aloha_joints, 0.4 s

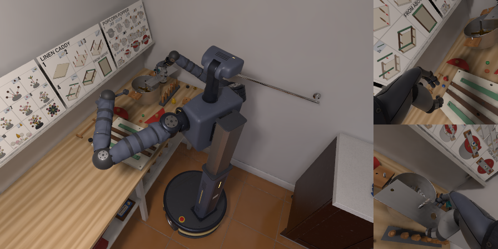R joints 62 18 -44 87 37 -89 29, 647 -79 1057, -1 0 -100, 97 25 -1, 62, tips 15 8 124, 24 84 125, 7 85 125, -10 43 56, -22 42 51. L joints 112 95 -96 126 79 -73 32, 431 399 1124, 0 0 -100, -100 0 0, 33, tips 14 -23 124, 23 -70 125, 6 -71 125, -10 -40 66, -22 -39 60. Torso joints 745. Base. Camera -547 626 2090, 51 -42 -75, -58 -81 7
[1.956, 1.657, -1.669, 2.197, 1.373, -1.275, 0.567, 0.34, 0.014, -0.023, 0.124, 0.023, -0.070, 0.125, 0.006, -0.071, 0.125, -0.010, -0.040, 0.066, -0.022, -0.039, 0.060, 1.077, 0.310, -0.770, 1.513, 0.647, -1.548, 0.498, 0.64, 0.015, 0.008, 0.124, 0.024, 0.084, 0.125, 0.007, 0.085, 0.125, -0.010, 0.043, 0.056, -0.022, 0.042, 0.051, 0.745, 0.000, 0.000, 0.000]

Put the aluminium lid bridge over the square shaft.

[1.957, 1.658, -1.668, 2.198, 1.374, -1.275, 0.567, 0.34, 0.014, -0.022, 0.124, 0.023, -0.070, 0.125, 0.006, -0.071, 0.125, -0.010, -0.040, 0.066, -0.021, -0.039, 0.060, 1.181, 0.116, -0.807, 1.158, 0.694, -1.371, 0.277, 0.49, 0.020, 0.045, 0.117, 0.022, 0.064, 0.123, 0.006, 0.068, 0.122, -0.010, 0.043, 0.056, -0.022, 0.042, 0.051, 0.745, 0.000, 0.000, -0.001]
